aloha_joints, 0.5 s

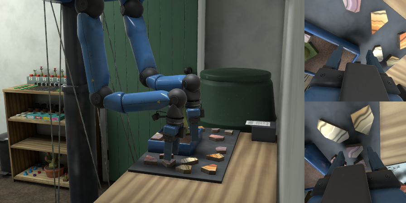R joints 1 0 99 0 -104 4, 412 -223 62, -10 0 -99, -10 -100 1, 65. L joints -38 20 79 -3 -97 56, 471 -77 99, 6 2 -100, 31 -95 0, 67. Torso joints 772. Base. Camera 782 -1490 546, -32 92 -20, 94 33 -1
[-0.667, 0.357, 1.371, -0.052, -1.694, 0.977, 0.71, 0.023, -0.005, 1.725, 0.002, -1.821, 0.077, 0.69, 0.772, 0.000, 0.000, 0.000]

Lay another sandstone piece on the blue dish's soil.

[-0.587, 0.595, 0.870, -0.028, -1.369, 0.326, 0.71, 0.020, -0.008, 1.725, 0.004, -1.816, 0.081, 0.69, 0.772, 0.000, 0.000, 0.000]
